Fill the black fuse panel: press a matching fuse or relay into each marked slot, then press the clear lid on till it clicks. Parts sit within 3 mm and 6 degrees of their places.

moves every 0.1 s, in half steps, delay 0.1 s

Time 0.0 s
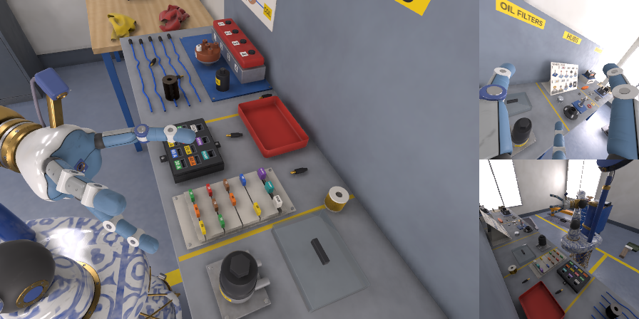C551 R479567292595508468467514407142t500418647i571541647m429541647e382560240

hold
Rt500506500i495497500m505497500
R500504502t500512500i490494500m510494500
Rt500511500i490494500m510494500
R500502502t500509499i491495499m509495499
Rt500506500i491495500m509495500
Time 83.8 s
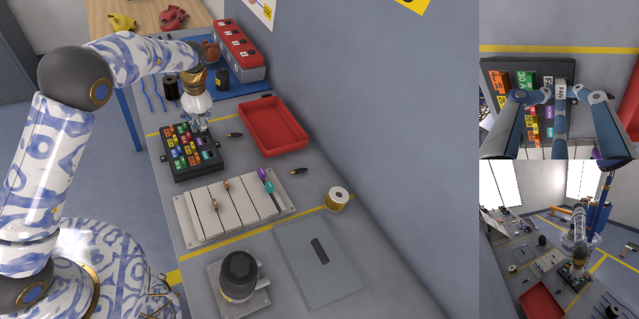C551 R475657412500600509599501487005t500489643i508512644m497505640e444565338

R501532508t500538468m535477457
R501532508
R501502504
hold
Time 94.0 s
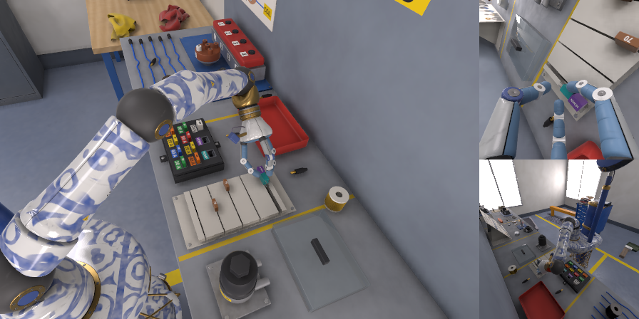C551 R525656367529571435471571564030t500477646i520511647m480511646e463586343

R500518500t500505500i495497500m504498500
R500510500m504498500
Rt500505500i495497500m504498500
Rt500505500i495497500m504498500
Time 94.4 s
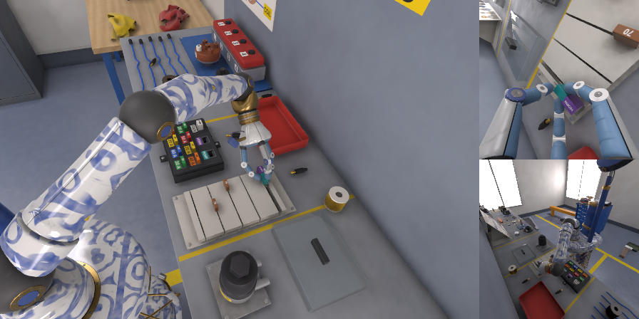C551 R525659367529571435471571564020t500482646i515509647m484509647e463587344

R500500500t500505500i495497500m504498500
Rt500505500i499500499m500500499
Rt500505500m500501499
Rt500505500
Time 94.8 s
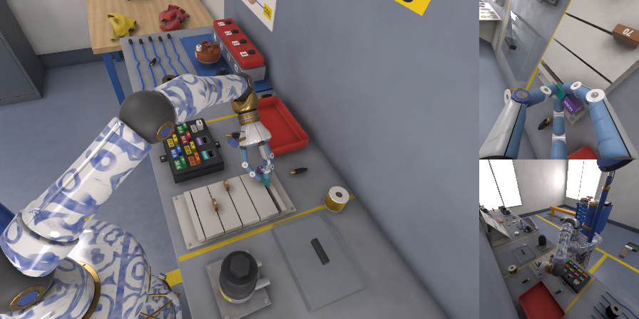C551 R525659367529571436471571564015t500489646i514507647m484509647e463587344

Rt500505500
Rt500505500
Rt500501500m501500500
Rt500504497i492496496m507496497
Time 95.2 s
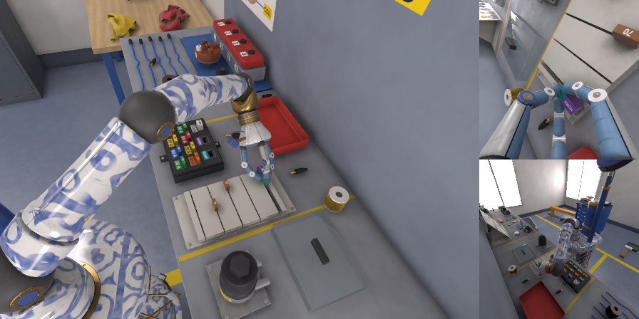C551 R525659367529571436471571564013t500493647i514508647m484509647e463587344

Rt500509494i486492492m513492493
Rt500512493i483490490m517490490
Rt500510494i484492491m516492491
Rt500509495
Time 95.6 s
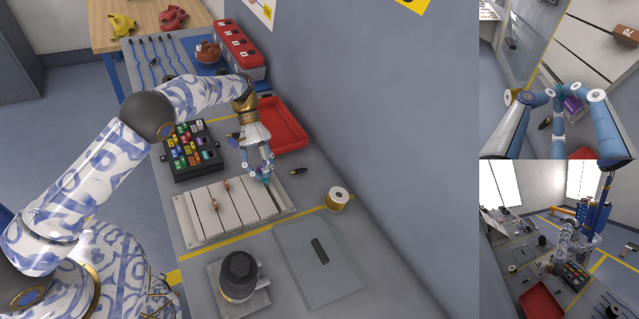C551 R525659367529571435471571564007t500495645i512506646m485507646e463587344

hold
R503494494m516493491
R506488489m516494491
R506480489
R503472492
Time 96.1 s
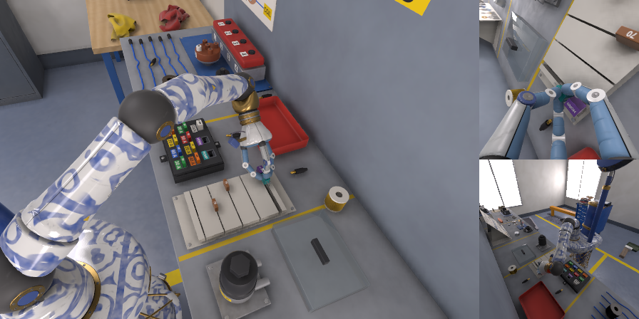C551 R526657365529571436471571564007t500496645i512506646m486507645e463586343

R501462496
R500460498
R500472500500502500500t500507496i483494491m517494491
hold
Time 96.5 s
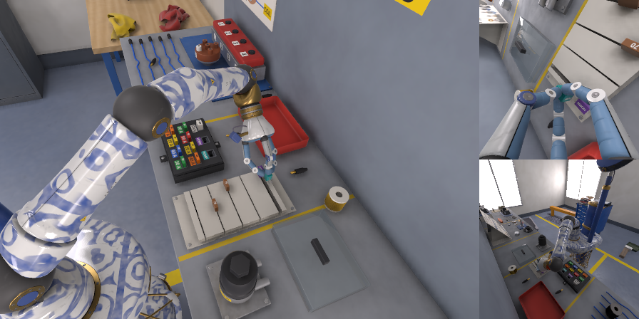C551 R526650365529571436471571565007t500496644i512506646m486507645e462583341

hold
hold
R498492500513500506500
R496484499527500512500
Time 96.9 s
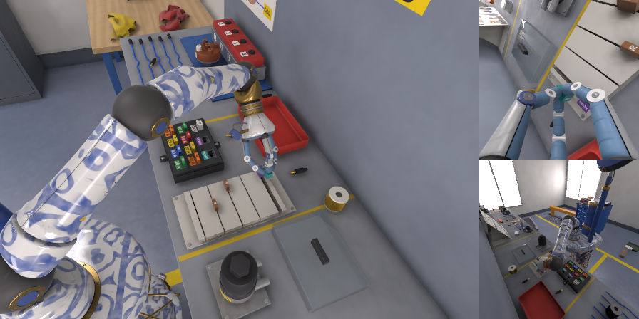C551 R526650365528572436471570565007t500496644i512506646m486508645e463581340

R486480502532502515500
R477484509532502515500
R468488512533502513500
R462490513533502513500
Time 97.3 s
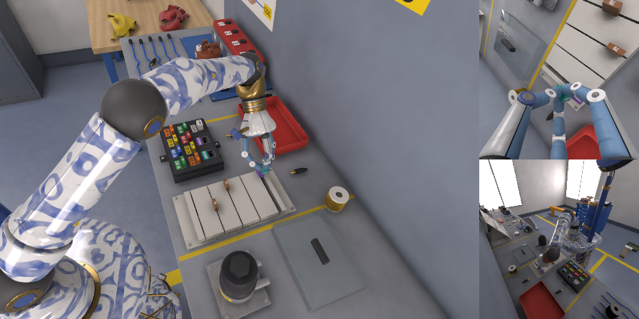C551 R522646367520587455465550580007t500496644i512506646m486508645e462571330

R457494516532502515500
R457498516532502515500i482495491m518495491
R457498516532504515500
R457498516532504515500t500506497i482495490
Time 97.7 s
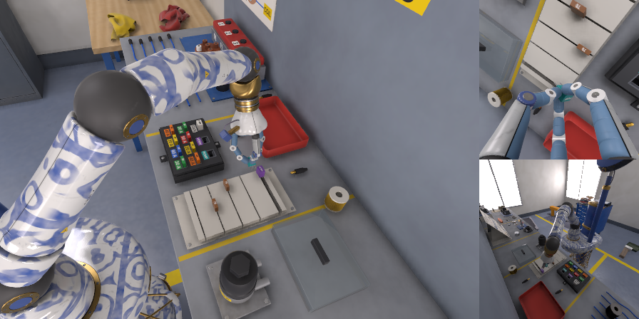C551 R512646371511597476463526589007t500496644i512507646m486508646e460562321

R459498517532502515500
R460498515534502515500
R458500514534500515500t500505497i481494490m518494490
R457502516532500515500
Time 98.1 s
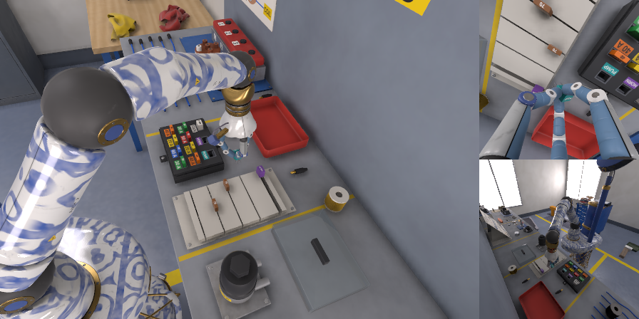C551 R503646375500600501464500593007t500497644i512507646m486508646e457556311

R459502517532502515500
R457502516532502515500e498486453
R458506514532502515500e504490456
R462512515534502515500t500504498i481495490e507494461
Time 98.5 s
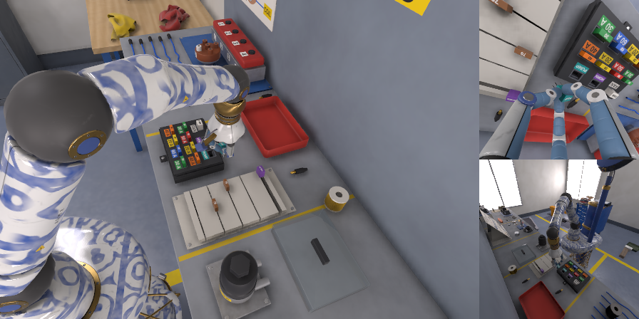C551 R493646380491597524466474591007t500497644i512507646m486508646e456553302

R470518510534500515500
R481524505532500515500
R492522501532502515500
R498516498530502514500t500504498
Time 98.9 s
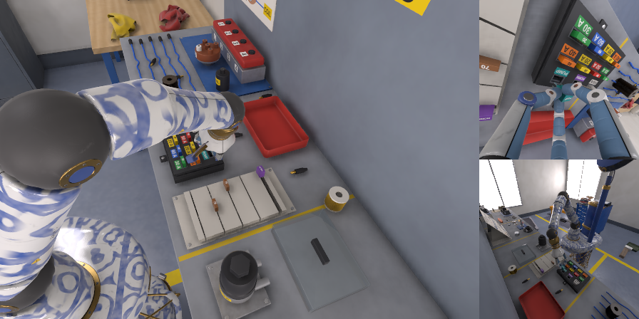C551 R487650382482587547471450582007t500496644i512507646m486508646e461554293

R498508498519500509500i481495489
R500504500508500503500
Rt500503498m519495490
Ri481496490
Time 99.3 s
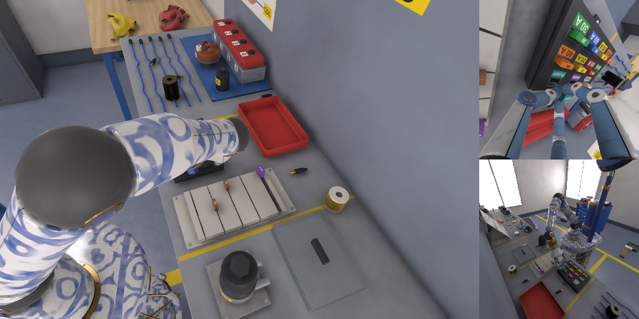C551 R487651383478580556475440576007t500496644i512507646m486508646e465557289

Rm518495490
R502502502
R504504503t500503499
R502506502
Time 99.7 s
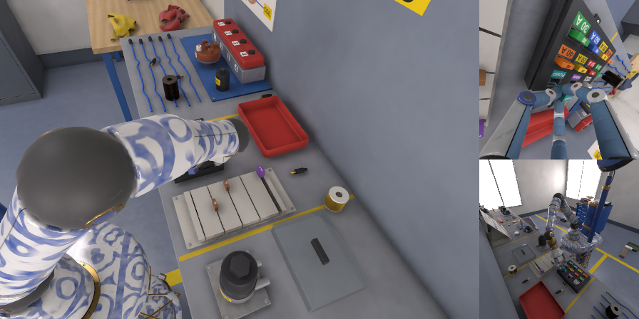C551 R488651383478580556475439576007t500496644i512507646m486508646e466557289

R500508500
R500510500m519495490
R500510500
R500510500
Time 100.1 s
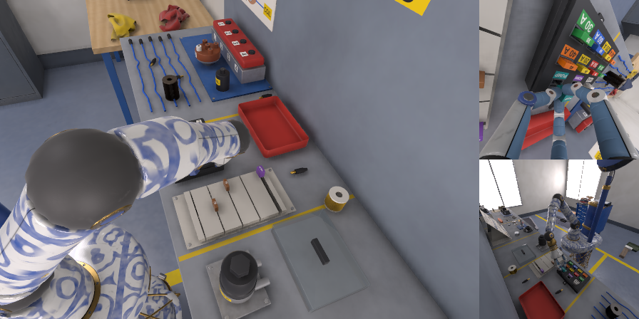C551 R488653383478580556475439576007t500496645i512507646m486508646e467558290

R500510500t500502499
R500510500
R500512500
R500500500
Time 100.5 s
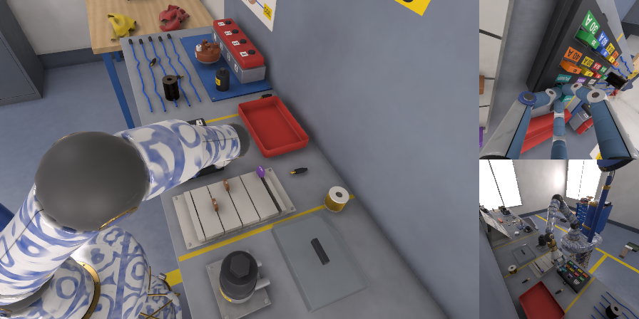C551 R488656383478580556475439575007t500496645i512507646m486508646e468559290

hold
hold
hold
Ri480496489
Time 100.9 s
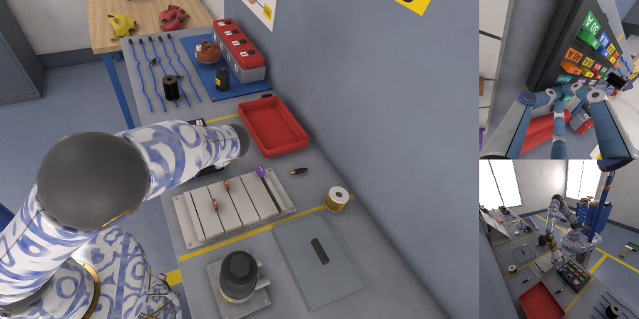C551 R488655383478580556475440576007t500496645i512507646m486508646e468559290

hold
Ri482495490m517494490
Rt500501500i491498496m509498496
R500498498498500500500t500499500i500500501m500501500
R500498500492500497500i501501500m499501500
R500496500487500494500t500498500m499501500
R500496502483500492500t500497500i501501499m499501500
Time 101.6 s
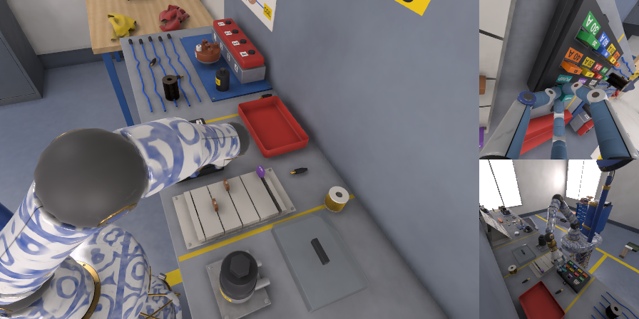C551 R488655383479582553474443578010t500495645i514507647m484509646e465557293

R500494502481500491500t500496500i502502499m498502499
R500494502479500493500t500489501i505504500m495503500
R500494502481500493500t500489501
R502496502487502494500i503502501m498501501
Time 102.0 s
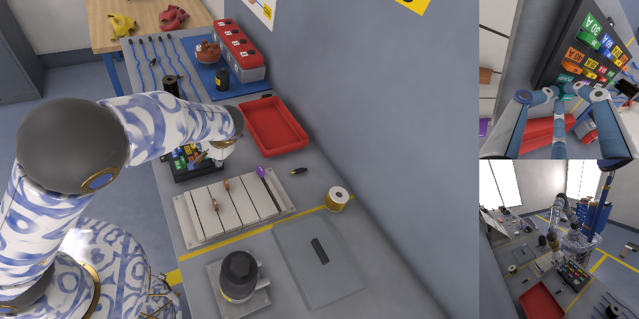C551 R488654383484590541471456585021t500487646i517510646m481511646e460554300

R500498500t500496501i500500501m501499501
Ri498499500m503498500
Ri498499500m503498500
hold
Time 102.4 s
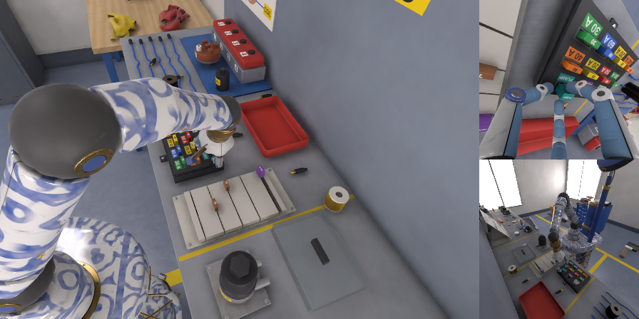C551 R488654383486592537471460587025t500481647i518510647m481511647e459554301

R500492500
R500480500t500499500
R500474500t500495500i504502500m497502500
R500472500
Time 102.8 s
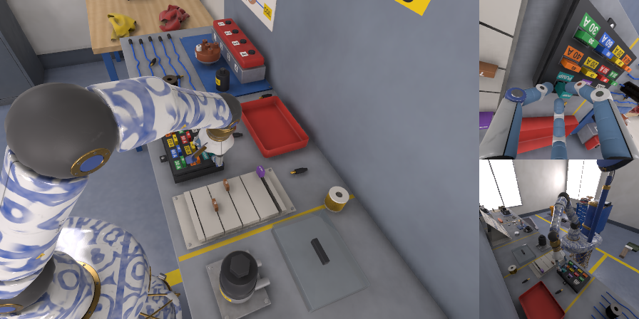C551 R488652383486592537471460587024t500480647i517510647m483510647e457553301

R498480500496508501500m497502500
R498490502491520507500
R500494502488532511500
R500494502488540512500
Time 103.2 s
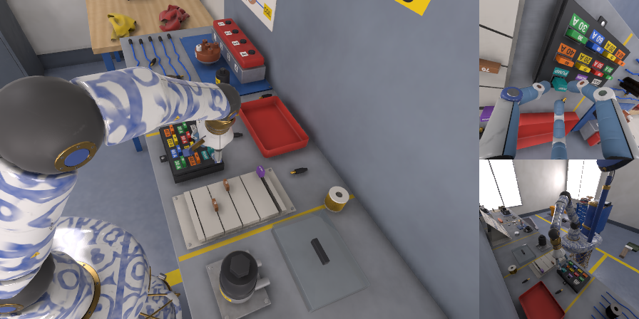C551 R487648383486593535481463591032t500476647i521512647m479512647e455552302

R500494502486546512500
R500496502484552512500
R500496502482556512500
R498494502482560512500
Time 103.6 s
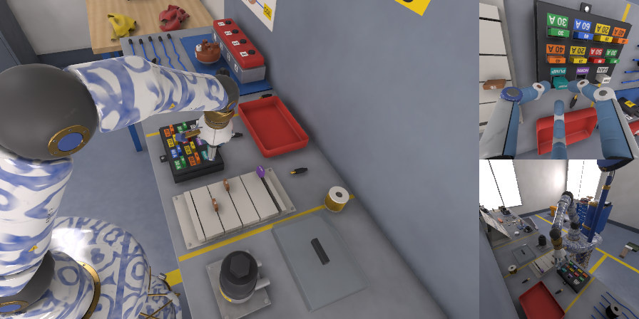C551 R488647383489595529518473595033t500476647i521512647m479512647e451551307

R499494504482562512500
R499494504483564510500
R499496504483566508500
R497494506483566508500
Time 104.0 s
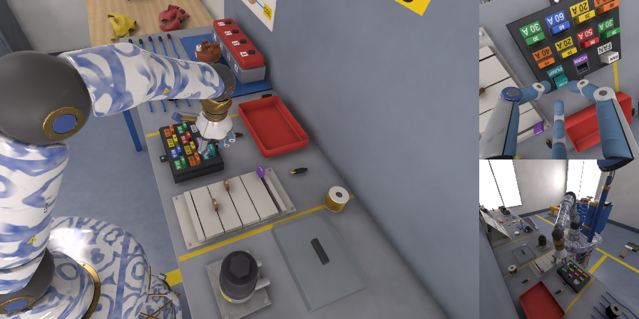C551 R487646384492598520561489578033t500476647i521512647m479512647e448551312

R497496506483566506500
R497498506485564504500
R497500506486562502500
R497500506488560500500
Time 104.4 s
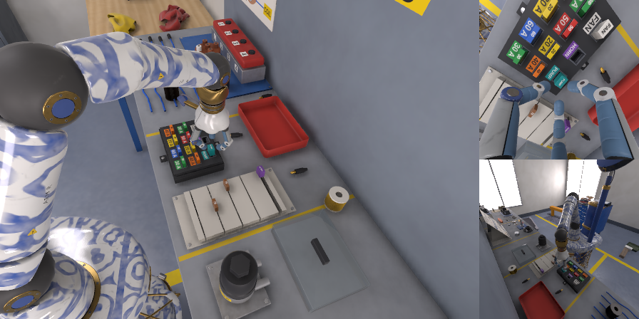C551 R487646385495599511591500541033t500476647i521512647m479512647e445552318

R497500506488556498500
R497500504490552499500
R499500504492544499500
R499498504492538497500
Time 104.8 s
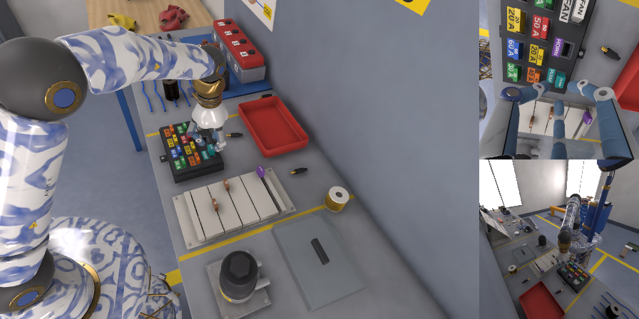C551 R487646386498600503600501502033t500476647i521512647m479512647e443553322

R498498502494526497500
R498500502498512500500
hold
hold
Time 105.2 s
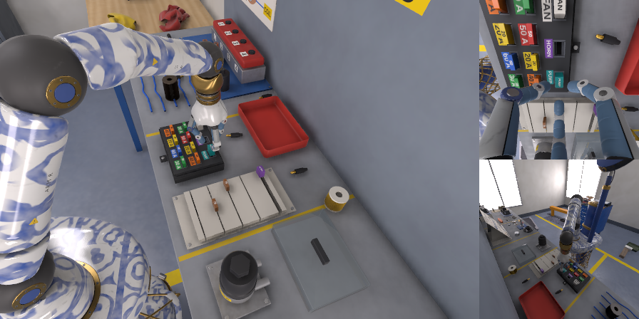C551 R486646386500600500599500485033t500476647i521512647m479512647e443554324

R500502500
R500516500
R500532500
R500536502
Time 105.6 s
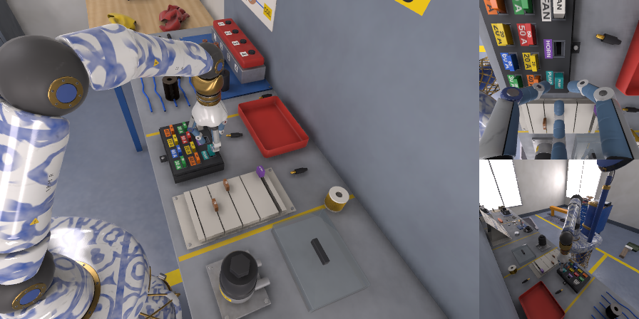C551 R486648386499600500599500486033t500476647i521512647m479512647e444555325

R500532500t500503500i497499500m503498500
R500522500t500505500i495498500m504497500
R500510500t500505500m504497500
R500502500t500505500i496497500m505497500
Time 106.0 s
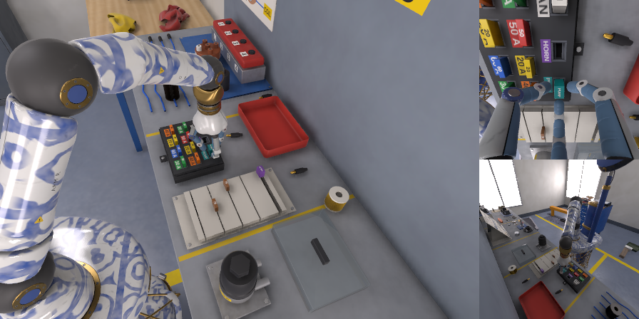C551 R486654386499600500599501486026t500479647i518511647m482510647e445556326

R500500500500500498500t500505500i496497500m505498500
Rt500505500i496497500m505498500
Rt500500499i495497500m505497500
Rt500502499i498499499m501499499
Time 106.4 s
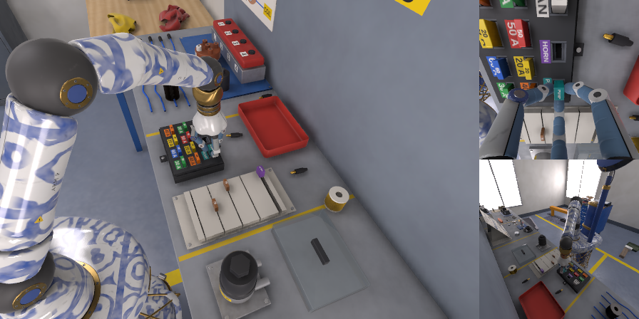C551 R486654386500600500599500486017t500483647i515508648m487508647e444556326

Rt500511494i487492492m512493492
Rt500521489i477486483m523487483
Rt500526485i470482476m529483477
hold
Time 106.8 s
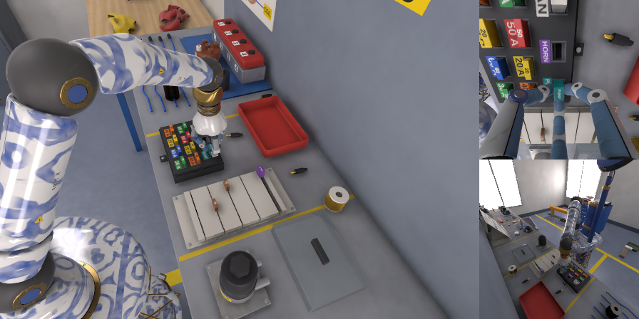C551 R486655386500600500599500486012t500485646i512508646m489506645e444556326

Rm527484479
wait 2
R500496500
hold
R502496500
hold
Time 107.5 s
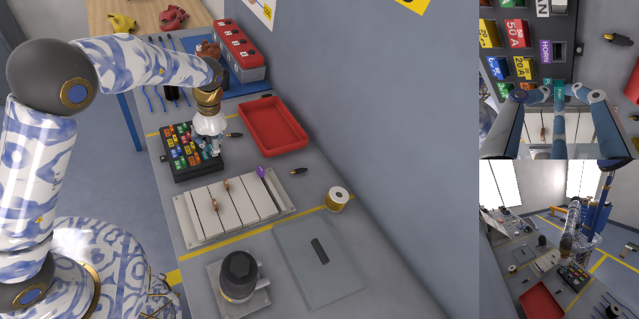C551 R486655386500600500599500486012t500485646i512508646m490506645e444556326

R500496500i472481477
hold
R500496498508500501500t500531479i465477467m533480470
R501502494518500500500t500532478i464476464m534480468
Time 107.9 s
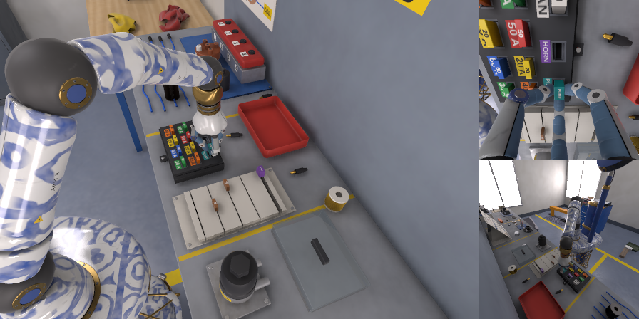C551 R487654386500600502599500486011t500486646i512508646m490506645e444555325

R501506490520500501500t500532477i463476463m534480467
R501508494
R500510498
R500512500
